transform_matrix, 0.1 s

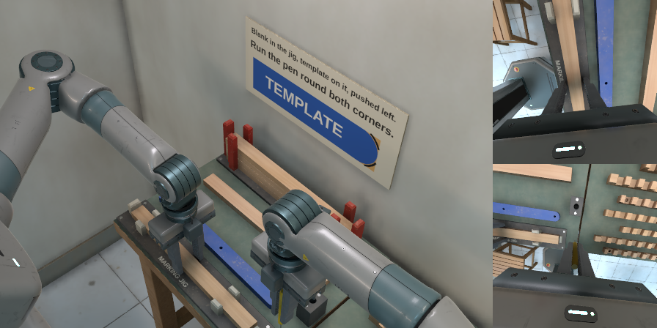R 480 -58 936, -2 0 -100, -1 -100 0, 12. L 460 204 832, 0 0 -100, 100 0 0, 44. Base. Camera 85 -416 1861, 46 52 -72, 75 -66 -1
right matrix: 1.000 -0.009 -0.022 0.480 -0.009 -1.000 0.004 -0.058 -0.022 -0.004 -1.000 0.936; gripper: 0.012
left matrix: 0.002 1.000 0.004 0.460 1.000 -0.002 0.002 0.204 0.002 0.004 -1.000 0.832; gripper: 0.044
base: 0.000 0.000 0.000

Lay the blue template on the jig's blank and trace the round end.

right matrix: 1.000 -0.008 -0.022 0.480 -0.008 -1.000 0.005 -0.058 -0.022 -0.005 -1.000 0.936; gripper: 0.000
left matrix: 0.003 1.000 0.004 0.465 1.000 -0.003 0.004 0.204 0.004 0.004 -1.000 0.865
